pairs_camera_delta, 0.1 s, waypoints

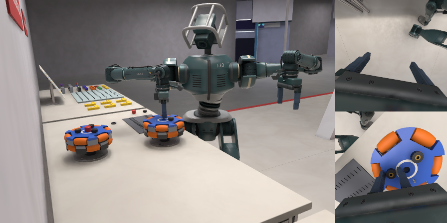R -16 15 1354, 5 96 26, 3 26 -97, 34. L 544 -35 1250, 3 97 26, -19 -25 95, 110. Base. Camera 480, -4 -97 -26

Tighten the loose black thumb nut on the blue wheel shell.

R: position x=+2 y=+0 z=+1 rotation rx=-0.9 ry=-20.6 rz=-6.0 | L: position x=+0 y=+0 z=+0 rotation rx=+0.0 ry=+0.7 rz=-0.3 | base forward=+0 left=+0 turn_left=+0.0
